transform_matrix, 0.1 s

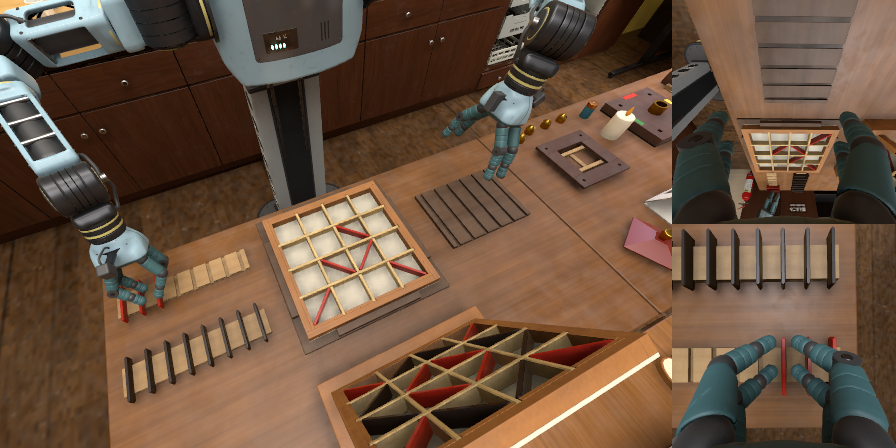R 401 -446 53, 39 0 -92, 0 -100 0, 15, tips 19 -16 131, 19 15 131, -19 16 131, -19 -15 131. L 448 231 172, 0 -30 -95, 100 0 0, 112, tips 19 66 131, 19 -66 131, -19 -66 131, -19 66 131. Base. Camera 767 -214 622, -51 22 -83, 42 91 -1
right matrix: 0.921 -0.004 0.388 0.401 -0.005 -1.000 0.001 -0.446 0.388 -0.003 -0.921 0.053; gripper: 0.015; thumb: 0.019 -0.016 0.131; index: 0.019 0.015 0.131; middle: -0.019 0.016 0.131; ring: -0.019 -0.015 0.131
left matrix: 0.004 1.000 -0.001 0.448 0.955 -0.004 -0.298 0.231 -0.298 0.000 -0.955 0.172; gripper: 0.112; thumb: 0.019 0.066 0.131; index: 0.019 -0.066 0.131; middle: -0.019 -0.066 0.131; ring: -0.019 0.066 0.131
base: 0.000 0.000 0.000

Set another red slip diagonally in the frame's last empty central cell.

right matrix: 0.922 -0.005 0.388 0.401 -0.004 -1.000 -0.003 -0.447 0.388 0.002 -0.922 0.052; gripper: 0.014; thumb: 0.019 -0.015 0.131; index: 0.019 0.014 0.131; middle: -0.019 0.015 0.131; ring: -0.019 -0.016 0.131
left matrix: 0.004 1.000 -0.001 0.448 0.954 -0.004 -0.298 0.231 -0.298 0.000 -0.954 0.172
